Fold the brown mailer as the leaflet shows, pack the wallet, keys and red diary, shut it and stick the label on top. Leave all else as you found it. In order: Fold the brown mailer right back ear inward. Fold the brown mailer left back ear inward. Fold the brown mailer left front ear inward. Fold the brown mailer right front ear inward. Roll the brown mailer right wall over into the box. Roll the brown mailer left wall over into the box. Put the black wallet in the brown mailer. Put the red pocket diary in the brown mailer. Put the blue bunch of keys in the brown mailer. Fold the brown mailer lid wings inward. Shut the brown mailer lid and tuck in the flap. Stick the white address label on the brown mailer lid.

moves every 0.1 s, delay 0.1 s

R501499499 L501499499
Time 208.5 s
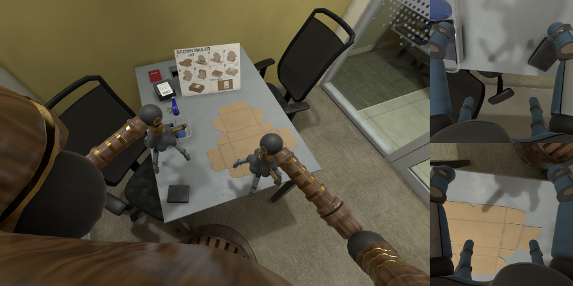C559 R553718337500600500406500535196t500390679i609500679m500609679r391500679e612653251 L444706362500600500594500465195t500610679i610500679m500390679r390500679e376640284 E520560

Lt500491504i495500502m500505502r505500502
Lt500455512i483498507m500517507r517499507
Lt500417508i445496512m499555512r555498512
Lt500394487i434495509m499566509r566497509
Lt500411472i439497502m499561502r561497502
Lt500450476i467499498m500533498r533498498
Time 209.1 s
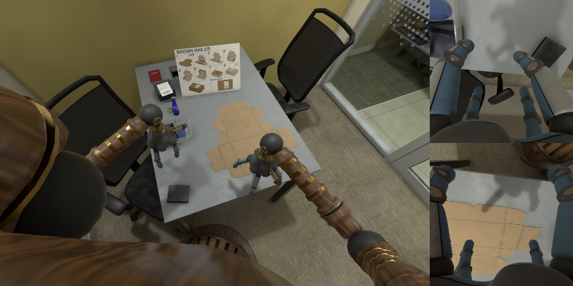C559 R553717337500600500406500535196t500390679i609500679m500609679r391500679e612653252 L444706362500600500594500465071t500526688i565496691m499435691r435498691e376640284 E520560

Li492500499m500508499r508499499
Lt500494495i500500499m500500499r500500499
Lt500504503i496502490m500504490r504502490
Lt500511508i493503470m501507470r507503470
Lt500517511i501504450m501499450r499503450
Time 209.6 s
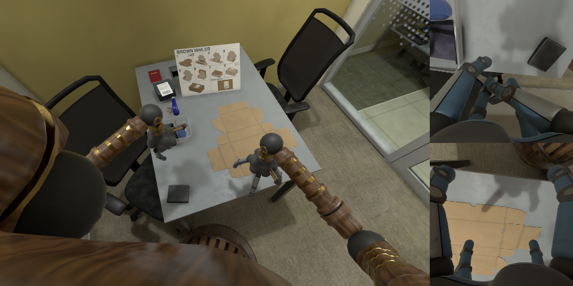C559 R553717337500600500406500535196t500390679i609500679m500609679r391500679e612653252 L444706362500600500594500465000t500476664i532496687m499468687r468497687e376640284 E520560

Lt500521513i508503456m501499457r492502456
Lt500526516m501502465
Lt500511505i505501495m500495492r495500495
Lt500503501i502500497m500496496r498500497
Li501500498m500499497r499500498
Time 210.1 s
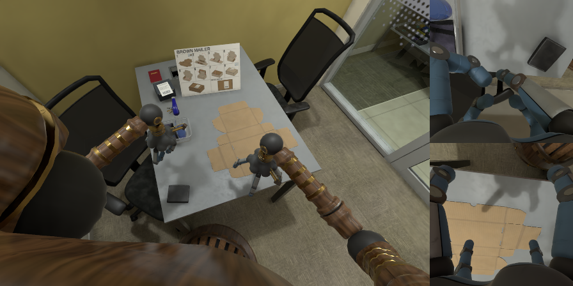C559 R553717337500600500406500535196t500390679i609500679m500609679r391500679e612653252 L444706362500600500594500465014t500500678i533500634m500466635r467500634e376640284 E520560

Rt500509504i495500502m500495502r505500502
Rt500544512i477502509m500477509r523501509
Rt500583508i450504512m499450512r550502512
Rt500607487i440505509m499440509r560503509
Rt500590471i446503502m499446502r554503502
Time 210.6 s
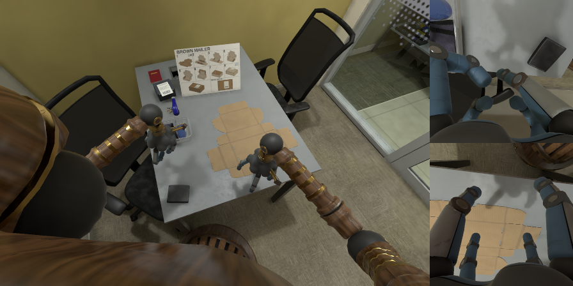C559 R553717337500600500406500535102t500455691i577503690m500577690r423501690e612653252 L444706362500600500594500465015t500500678i534500632m500465632r466500632e376640284 E520560

Rt500550475i468502499m500469499r531502499
Rt500518488i491500499m500491500r509501500
Rt500505496i499500499m500499499r501500499
Rt500495503i494498490m500492490r507498490
Rt500484511i491496469m501490467r510497469
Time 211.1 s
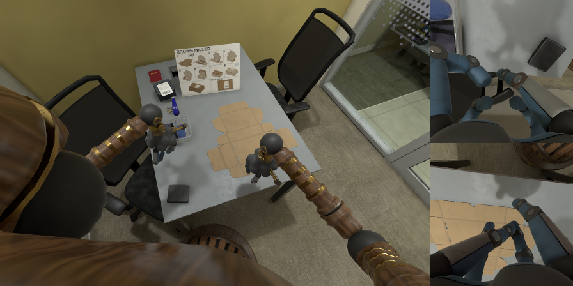C559 R553717337500600500406500535000t500525663i537505690m499537690r463504690e612653252 L444706362500600500594500465015t500500678i534500632m500465632r466500632e376640284 E520560

Rt500479513i498495449m501496450r502497449
Ri506497456m501503457r494498455
Rt500488507i509499475m500501472r491499475
Ri506500495m500506493r495500495
Ri503500497m500505496r497500497
